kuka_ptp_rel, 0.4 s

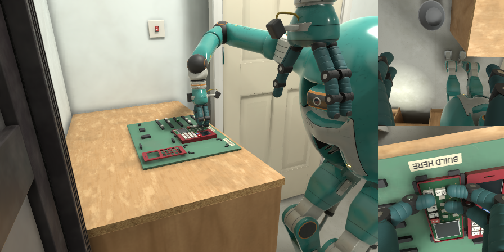R joints 117 93 -102 123 -83 66 146, 425 -297 25, 0 6 -100, 7 100 6, 12, tips 0 -16 129, 12 15 131, -12 12 130. L joints 137 84 -81 117 -61 97 -26, 414 217 243, 0 0 -100, 0 -100 0, 126, tips 0 75 145, 12 -74 147, -12 -74 147. Torso joints 384. Base. Camera 735 570 354, -27 -90 -33, -95 31 -5

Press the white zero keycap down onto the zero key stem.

R: PTP_REL {A1 0.58, A2 0.15, A3 0.59, A4 0.29, A5 0.62, A6 0.89, A7 0.25}
R: GRIP(13.6)
R: SET_index({index_x 0.0, index_y -0.9, index_z -0.5})
